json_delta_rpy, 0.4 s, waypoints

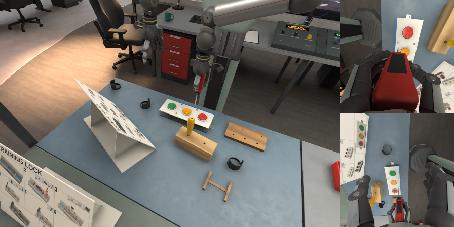R 447 -275 318, 0 0 -100, -100 -1 0, 126, tips 0 -73 145, 23 71 147, 0 71 147, -23 71 147. L 452 -14 218, -3 1 -100, 100 1 -3, 35, tips 0 27 145, 23 -24 147, 0 -26 147, -23 -22 147. Base. Camera 1148 154 759, -62 -28 -73, -44 90 2

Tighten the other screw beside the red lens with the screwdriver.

{"right": {"position": {"x": -1.8, "y": -0.9, "z": -2.0}, "rotation": {"roll": 0.1, "pitch": 0.0, "yaw": -0.4}, "thumb": {"thumb_x": 0.0, "thumb_y": 0.1, "thumb_z": 0.1}, "index": {"index_x": 0.0, "index_y": -0.1, "index_z": 0.1}, "middle": {"middle_x": 0.0, "middle_y": -0.3, "middle_z": 0.1}, "ring": {"ring_x": 0.0, "ring_y": -0.3, "ring_z": 0.1}}, "left": {"position": {"x": -0.8, "y": -67.1, "z": 15.0}, "rotation": {"roll": -0.4, "pitch": -0.3, "yaw": -0.6}, "grip": 0.16, "thumb": {"thumb_x": 0.0, "thumb_y": -37.0, "thumb_z": -18.1}, "index": {"index_x": 0.0, "index_y": 22.2, "index_z": -8.2}, "middle": {"middle_x": 0.0, "middle_y": 22.8, "middle_z": -8.1}, "ring": {"ring_x": 0.0, "ring_y": 19.7, "ring_z": -7.7}}, "base": {"forward": -0.8, "left": -0.6, "turn_left": 0.0}}
